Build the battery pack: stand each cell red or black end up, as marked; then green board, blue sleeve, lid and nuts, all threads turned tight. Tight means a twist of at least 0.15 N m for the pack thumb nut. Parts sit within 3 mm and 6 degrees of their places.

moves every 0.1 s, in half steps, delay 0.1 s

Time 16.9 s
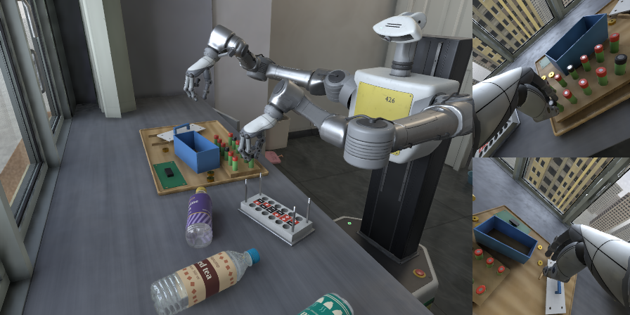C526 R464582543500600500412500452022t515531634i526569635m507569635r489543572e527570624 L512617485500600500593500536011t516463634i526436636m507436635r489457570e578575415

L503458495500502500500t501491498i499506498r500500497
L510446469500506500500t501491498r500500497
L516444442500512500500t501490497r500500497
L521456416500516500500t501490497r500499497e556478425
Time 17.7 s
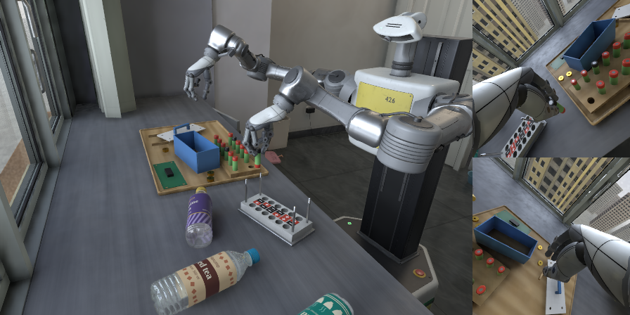C526 R464582543500600500412500452022t515531634i526569635m507569635r489543572e527570624 L517603464500600500598500520009t516462634i527437636m507436635r489456562e593569396

L525480395500522500500t501489496r500499499
L525480395500522500500e587492444
L524480397500520500500t501488496r500498499
L524478397500520500500
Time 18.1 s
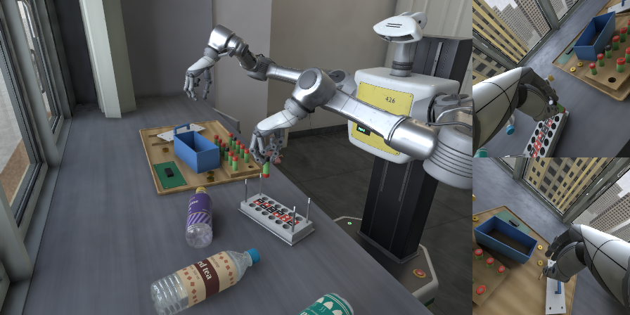C526 R464582543500600500412500452022t515531634i526569635m507569635r489543572e527570625 L522599441500600500600500504009t516462634i527437636m507436635r489455561e612568382

L522480396500522500500
L522480396500522500500
L524484397500520500500
L523498403500520500500
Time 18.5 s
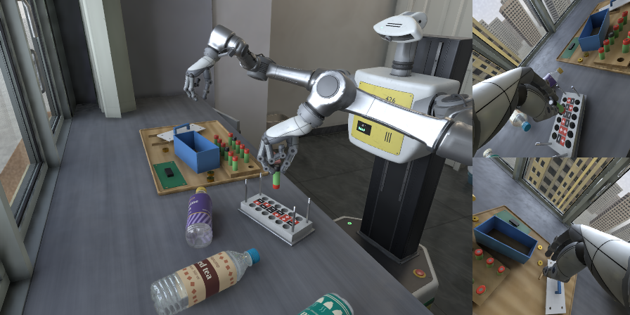C526 R464582543500600500412500452022t515531634i526569635m507569635r489543572e527570625 L526595419500600500599500488009t517462634i527437636m507436635r489453560e628566374

L521520416498518500500
L513548445498512500500
L507566475
L504560493
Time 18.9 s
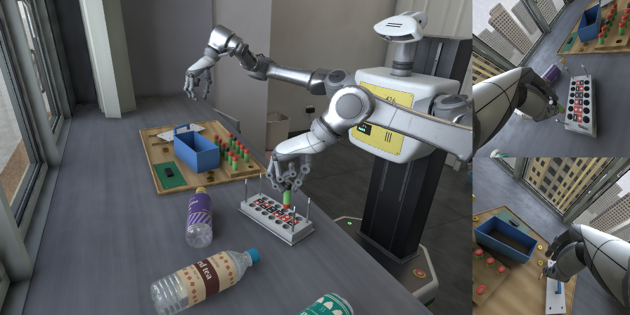C526 R464582543500600500412500452022t515531634i526569635m507569635r489543572e527570625 L530600402499600500597500475009t517462634i527437636m507436635r489453560e637569371

L502542500
L504520503t501489497i498508498
hold
L502498500
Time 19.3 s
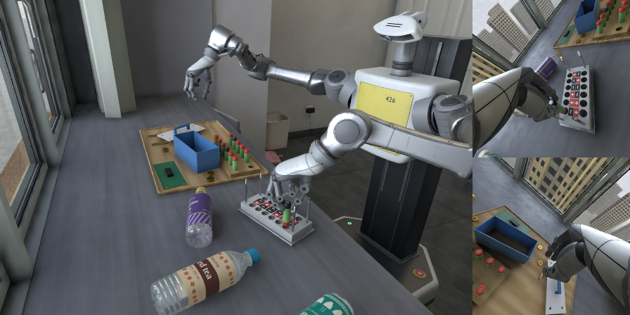C526 R464582543500600500412500452022t515531634i526569635m507569635r489543572e527570625 L530610401500600500597500475009t516462634i527437636m507436635r489453560e639574371

hold
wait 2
L502498502
hold
hold
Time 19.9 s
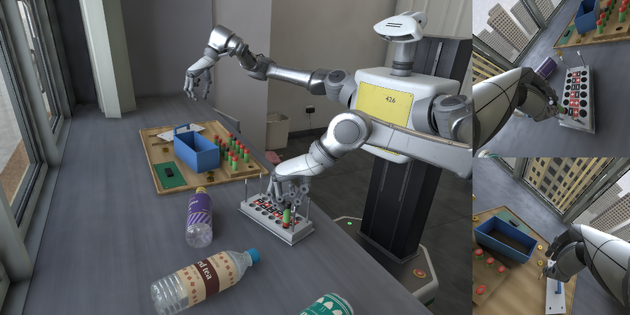C526 R464582543500600500412500452022t515531634i526569635m507569635r489543572e527570625 L530610401500600500597500475009t516462634i526437636m507436635r489453560e639574371

hold
L504498499508500502500
L506500499514500503500e511500498
L507500497512500502500
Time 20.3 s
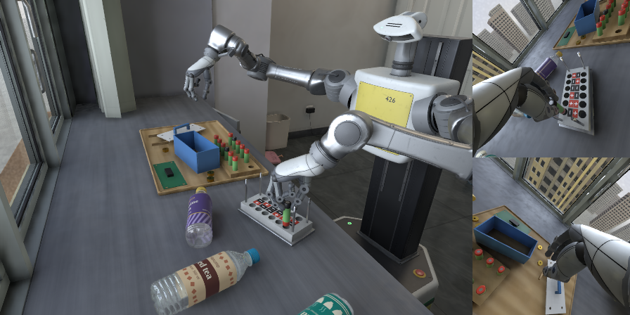C526 R464582543500600500412500452022t515531634i526569635m507569635r489543572e527570625 L531610402499600503597502475009t516462634i526437636m507436635r489453560e639574371

hold
hold
hold
L502500502498500500500
hold
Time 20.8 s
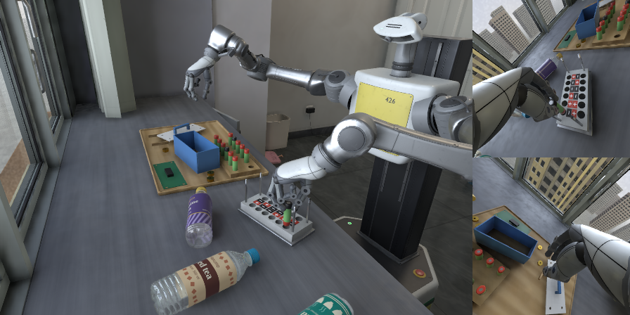C526 R464582543500600500412500452022t515531634i526569635m507569635r489543572e527570624 L531610401499600507597503475009t516462634i526437636m507436635r489453560e641574370

L500504500
L502508500
L502512500
L502514500
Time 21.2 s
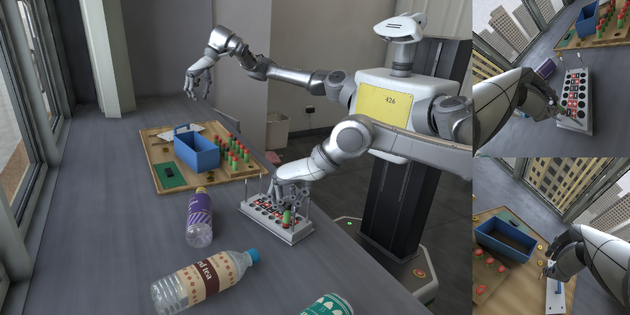C526 R464582543500600500412500452022t515531634i526569635m507569635r489543572e527570624 L531611402499600506597503475009t516462634i526437636m507436635r489453560e641574370

L502516500
L502518500
L502516500
L502512500
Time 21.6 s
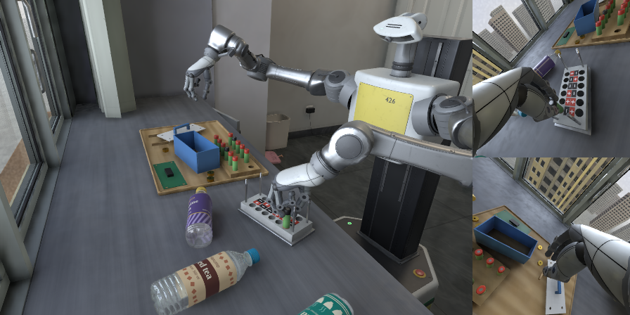C526 R464582543500600500412500452022t515531634i526569635m507569635r489543572e527570624 L531615402499600506597503475009t516462634i526437636m507436635r489453560e641577370

hold
hold
hold
Lt501494498i499504498m500502499
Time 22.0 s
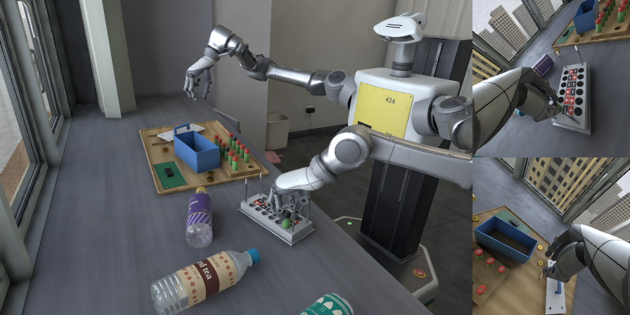C526 R464582543500600500412500452022t515531634i526569635m507569635r489543572e527570624 L531617402499600506597503475009t516462634i526437636m507436635r489453560e641577370

Lt500501500i500501500m500501500
Li500499500m500499500
hold
Lt500500499i500499500m500498500
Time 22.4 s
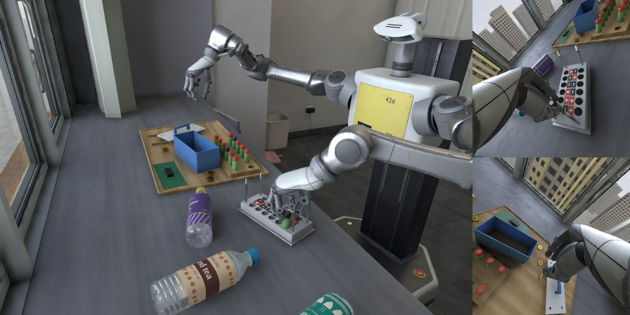C526 R464582543500600500412500452022t515531634i526569635m507569635r489543572e527570624 L531617402499600506597503475012t516464635i527436636m507435635r489453560e641577370

Lt500501500i500499500
Lt499505500i500494500m500495500r500500501
Li499493499m500495500r500502505
Lt500503500i499496499r500501505
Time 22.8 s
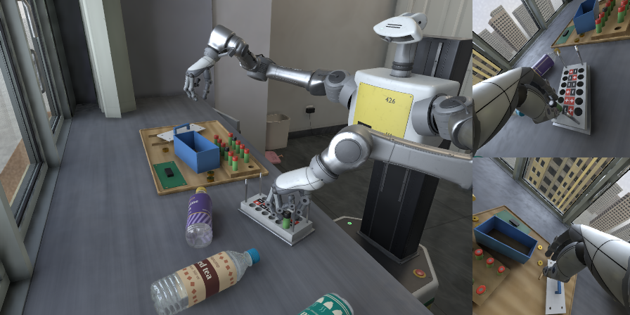C526 R464582543500600500412500452022t515531634i526569635m507569635r489543572e527570624 L531617402499600506597503475019t516467635i527432636m507432635r489453561e641577370

Lm500499500r500501506
Lm500501500r500501505
L502496500r500502505
L502484500
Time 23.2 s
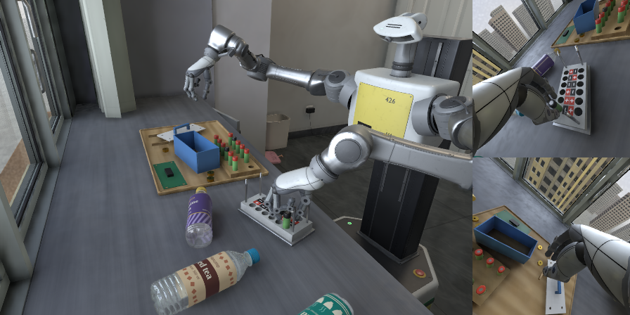C526 R464582543500600500412500452022t515531634i526569635m507569635r489543572e527570624 L531616402499600506597503475022t515469634i526430635m507430635r489456569e641577370

L502466498r500501502
L498448510500498500500
L490436529498494500500i500501500
L481444555498488500500
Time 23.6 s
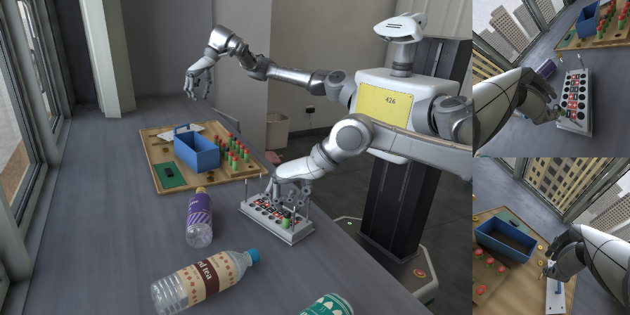C526 R464582543500600500412500452022t515531634i526569635m507569635r489543572e527570624 L530609403499600506597503476022t515469634i526430635m507430635r489457571e640574370

L470468580498482500500
L463490597498480500500
L460496600498478500500
L462498601498478500500
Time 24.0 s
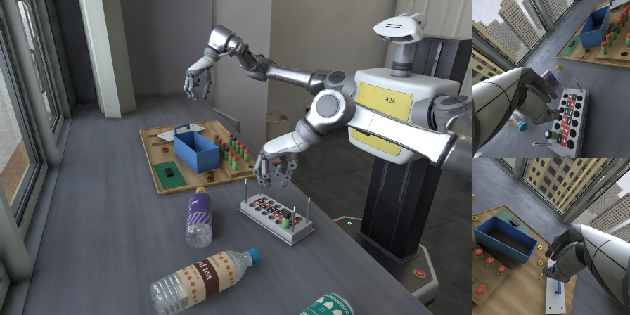C526 R464582543500600500412500452022t515531634i526569635m507569635r489543572e527570624 L522603423499600504600501492022t515469634i526431635m507430635r489457571e624572376

L464498599498478500500e415496540
L464498599498478500500
L462496599498478500500
L462498599498478500500
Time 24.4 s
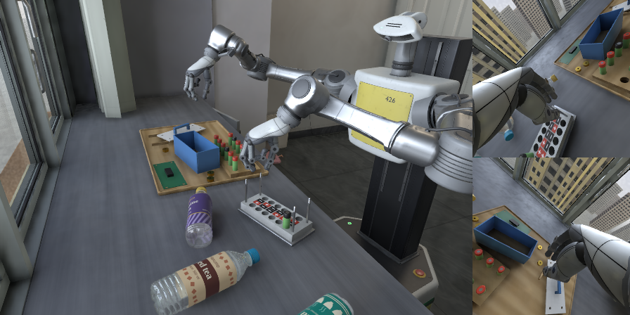C526 R464582543500600500412500452022t515531634i526569635m507569635r489543572e527570625 L514603444499600502600500508022t515469634i526431635m507430635r489457571e605571386

L462496599498478500500
L463498597498478500500
L463496597498478500500e420486586
L465502595498480500500e428490588
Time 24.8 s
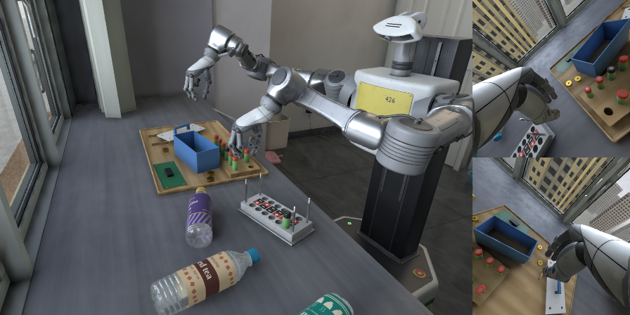C526 R464582543500600500412500452022t515531634i526569635m507569635r489543572e527570625 L506602462500600501597500523022t515469634i526431635m507430635r489457571e591569398

L466512591498480502500e436494589
L474534570498484502500e451510574
L486556540
L497562516500496500500
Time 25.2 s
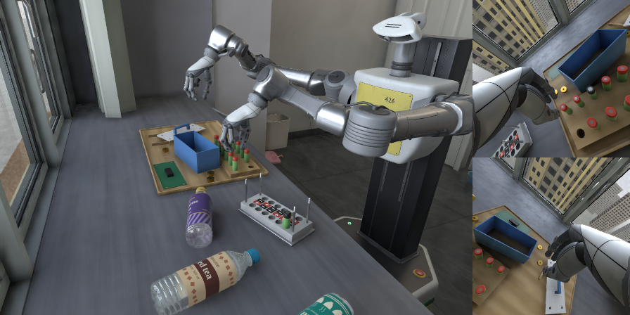C526 R464582543500600500412500452022t515531634i526569635m507569635r489543572e527570624 L499608479501600499594500535022t515469634i526431635m507430635r489457571e577568416

L502550502
L502530500
hold
hold
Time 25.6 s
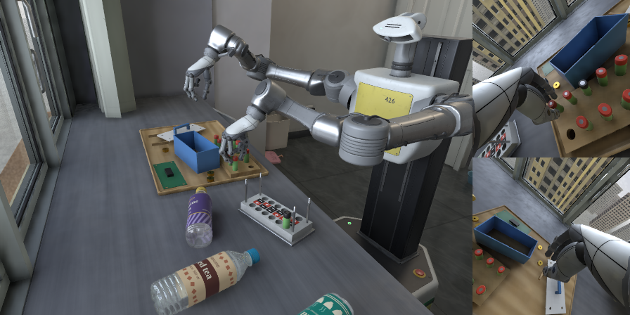C526 R464582543500600500412500452022t515531634i526569635m507569635r489543572e527570624 L499617480501600499593499536022t515469634i526431635m507430635r489457571e576575418

L504498499
hold
L502498498t501496500i500503500m500503500
Lt501495500i500505500m500505500
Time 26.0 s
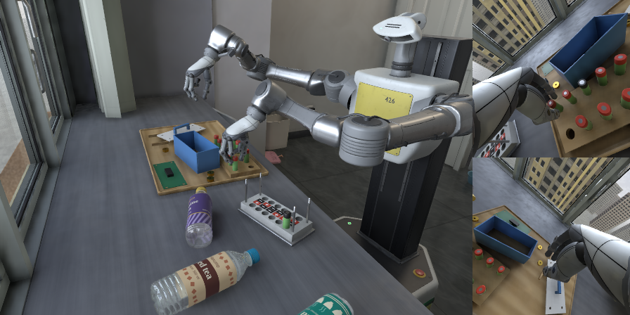C526 R464582543500600500412500452022t515531634i526569635m507569635r489543572e527570624 L499617480501600499593500536022t515469634i526431635m507431635r489457571e576575418

Lt501495500i500505500m500505500
Lt501495500i500505500m500505500
Lt500500499i500505500m500501500
Li500505500
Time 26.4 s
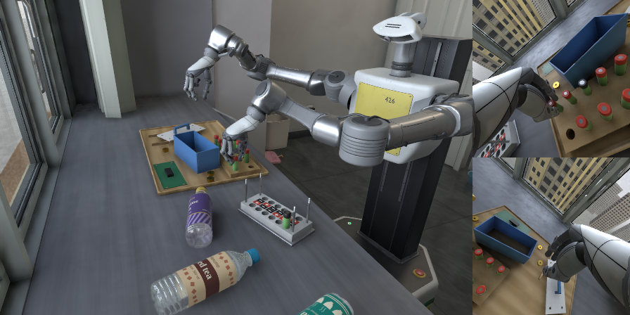C526 R464582543500600500412500452022t515531634i526569635m507569635r489543572e527570624 L499617480501600499593500536012t516464635i526437636m507435636r489457571e576575418

Lt501495499i499501499m500503499
Lt501490498i499501499m500505498r500500498
Lt501488498i499502499r500500497
Lt501491498i499504499r500500497
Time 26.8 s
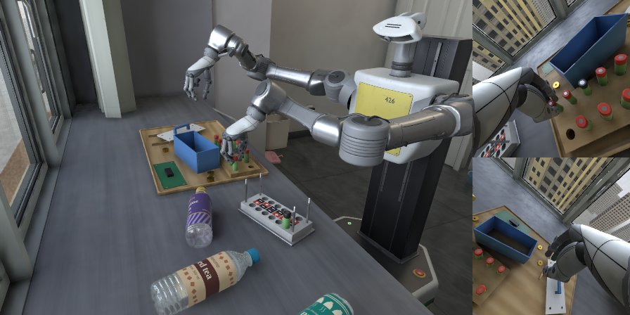C526 R464582543500600500412500452022t515531634i526569635m507569635r489543572e527570624 L499617480501600499593499536010t516463634i526437635m507436636r489457570e576575418

L502488498t501492498m499505498r500500497
L502468498t501492498r500500497
L509450487500502502500t501492498r500500497
L523438468500504502500
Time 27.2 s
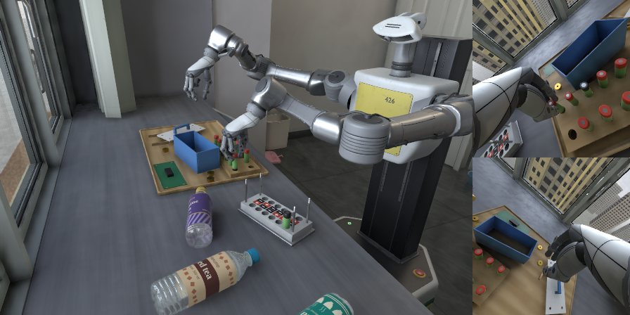C526 R464582543500600500412500452022t515531634i526569635m507569635r489543572e527570624 L499613480501600499593500536010t516463634i525437636m507435636r489456566e576573418

L536440442500506500500t500492498r500499497
L546454423500508500500t500491497m500506498r500499497e551476428
L552466414500510500500t501489497i499505498
L554468411500510498500t501488496i499506498m500507497r500499498
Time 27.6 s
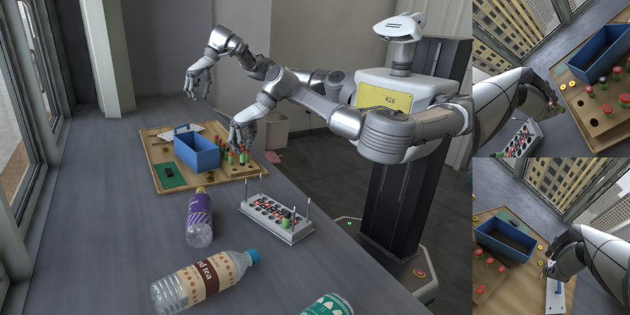C526 R464582543500600500412500452022t515531634i526569635m507569635r489543572e527570624 L506602467499600499595501531010t516463634i525438636m507436636r489456562e583568407

L554468413500510498500t500488497
L554468413500510498500t500489496r500499499
L552468412500508500500t500489496r500499499
L552468412500508500500t500488496i499505498e583488441
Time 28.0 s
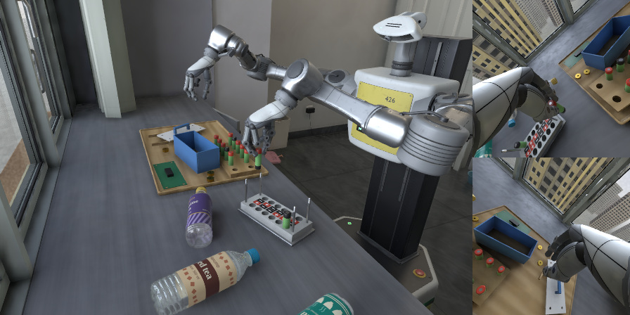C526 R464582543500600500412500452022t515531634i526569635m507569635r489543572e527570625 L518595446499600500597501524009t516463634i526438635m507436636r489454561e603566388

L554468413500510498500t500488497e586482448
L554468413500510498500t500489497
L552468412500510500500t500489496
L552466412500510500500t500488496
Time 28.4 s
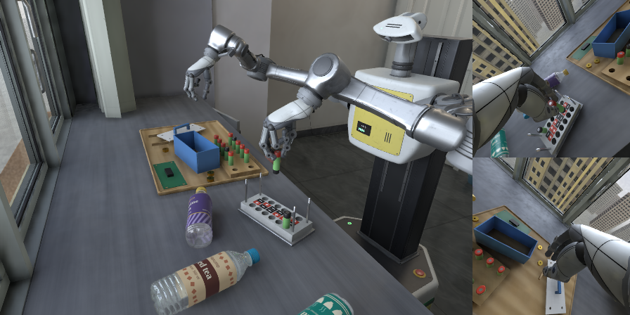C526 R464582543500600500412500452022t515531634i526569635m507569635r489543572e527570625 L529589428499600500599501516009t516463634i526438635m507436636r489454560e622562377

L552482414500508498500t500489496
L548504420500508500500t500489497
L539534438500506500500t500489497
L523562464t500489497
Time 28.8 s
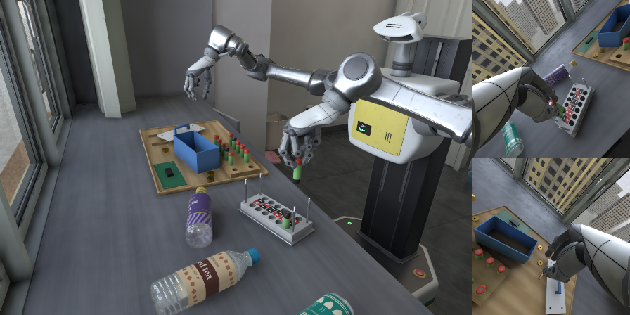C526 R464582543500600500412500452022t515531634i526569635m507569635r489543572e527570625 L538588413499600500599501511009t516463634i526438635m507436636r489454560e636562372

L509576484t500488496
L503578496t500488496e511536494
L502566500t499489496
L504550501t499489497
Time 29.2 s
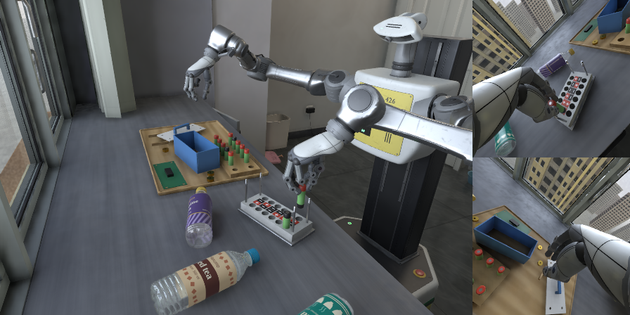C526 R464582543500600500412500452022t515531634i526569635m507569635r489543572e527570624 L540604409500600500599500510009t516463634i526438635m507436636r489454560e643569370

L504530503t499489497
L502512502t499489497
L502502500500502500500t499489496
Lt499489496
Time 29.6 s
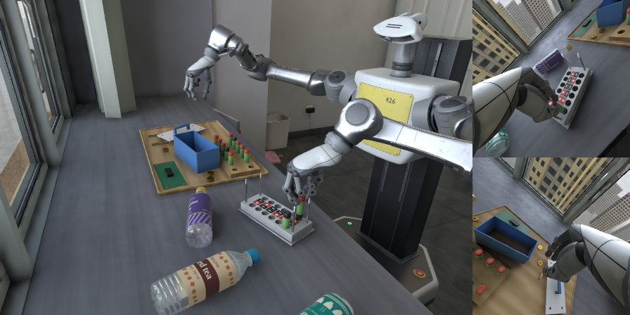C526 R464582543500600500412500452022t515531634i526569635m507569635r489543572e527570624 L540610409500600500600500510009t516463634i526438635m507436636r489454560e644573370

Lt499489497
L502498502498500500500t499489497
L501500504496500501500t499489497
L501502504t499489497
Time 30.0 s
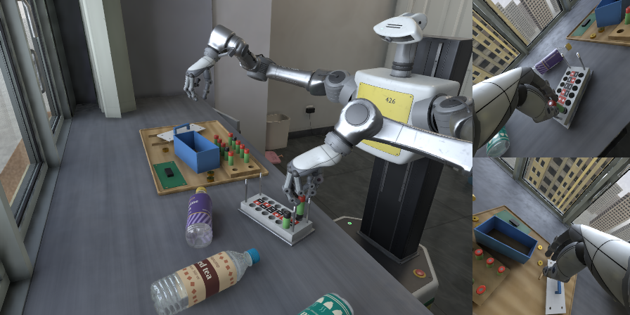C526 R464582543500600500412500452022t515531634i526569635m507569635r489543572e527570624 L540610410500600499600500509010t516463634i526438635m507436635r489454560e643573370

L502506500t499489497
L502510500t499489497
L502514500t499489496
L502516500t499489496
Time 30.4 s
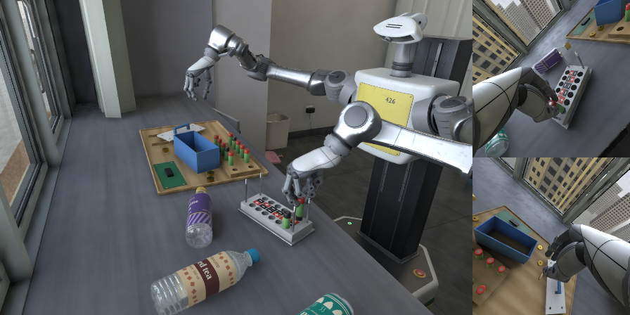C526 R464582543500600500412500452022t515531634i526569635m507569635r489543572e527570624 L540612410499600498600501509009t516463634i526438635m507436635r489454560e643575370

L502516500t499489496
L502516500t498489497
L502514498t498489497
L502510498t498489497
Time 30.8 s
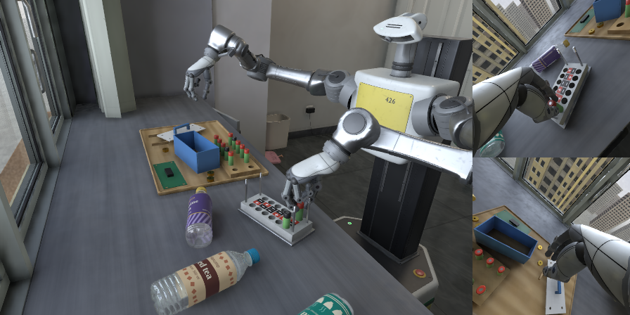C526 R464582543500600500412500452022t515531634i526569635m507569635r489543572e527570624 L540616410499600498600501509010t516463634i526438635m507436635r489454560e643577370

Lt498489497
Lt498489497
Lt498489497
Lt498489496
Lt499494498i500502499m500503498
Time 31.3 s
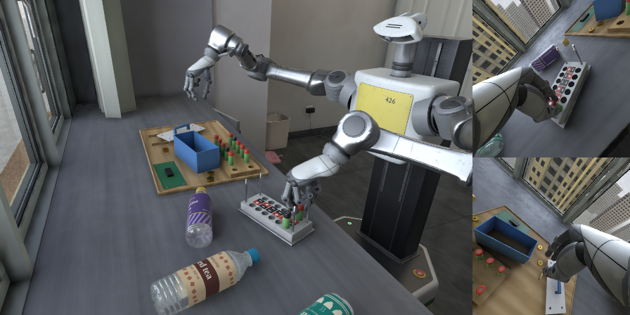C526 R464582543500600500412500452022t515531634i526569635m507569635r489543572e527570624 L540617410499600498600501509010t516463634i526438635m507436635r489454560e643578370

Lt500501500i500501500m500501500
Li500499500m500499500
hold
L502498500t500501500i500498500m500499500
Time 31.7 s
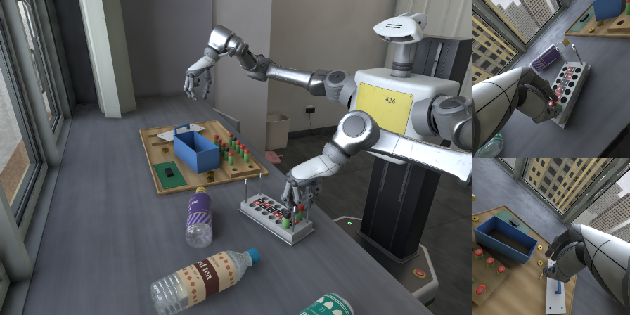C526 R464582543500600500412500452022t515531634i526569635m507569635r489543572e527570624 L540617410499600498600501509012t516465634i526437635m507435636r489454560e643578370

Lm500499500
Lt499505500i500495500m500495500
Lt499504500i500496500
Lt500502500i500496500m500497500r500501504
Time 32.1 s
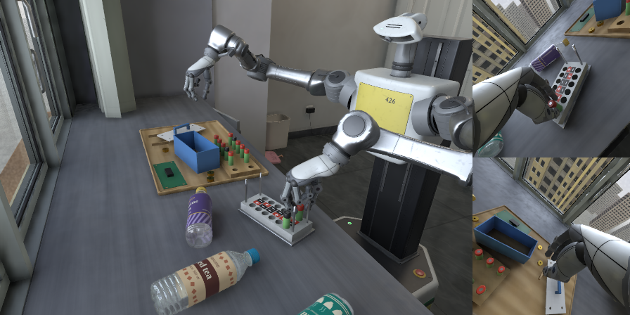C526 R464582543500600500412500452022t515531634i526569635m507569635r489543572e527570624 L540617410499600498600501509021t515469634i526433635m507431636r489454560e643578370

Lr500501506
Lr500501506
L502496500r500501506
L502484500r500501505
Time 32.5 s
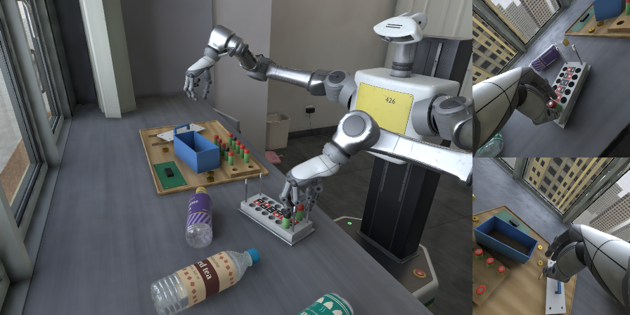C526 R464582543500600500412500452022t515531634i526569635m507569635r489543572e527570624 L540617410499600498600501509022t515469634i526431635m507430636r489455566e643578370

L502464500r500501504
L498448512500498500500
L492436531500496500500
L481446557500494500500
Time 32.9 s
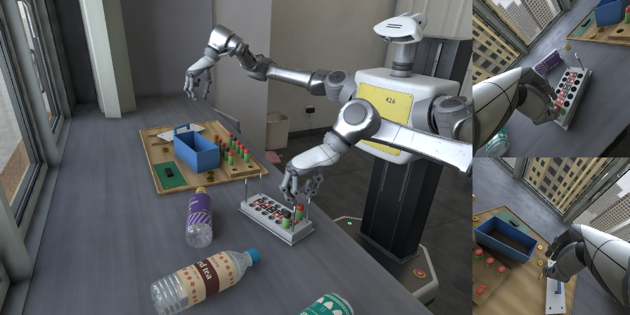C526 R464582543500600500412500452022t515531634i526569635m507569635r489543572e527570624 L539609412499600498599501510022t515469634i526431635m507430636r489456571e642574370

L471474584500494500500
L465494597500492500500
L463502603500490500500e399500539
Re500496500 L466502601500490500500
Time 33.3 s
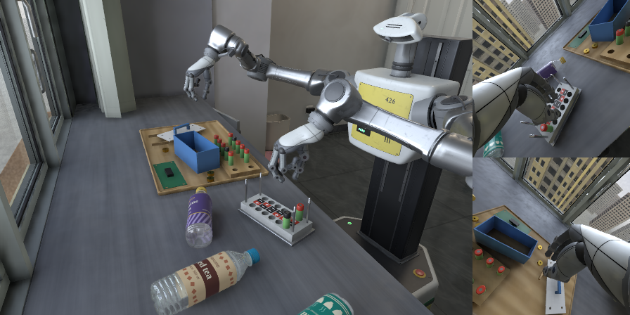C526 R464582543500600500412500452022t515531634i526569635m507569635r489543572e527570624 L533604429500600498599501516022t515469634i526431635m507430636r489456571e626572375

L466500601502492500500
L466500601502492500500
L466504601502490500500
L466502601502490502500
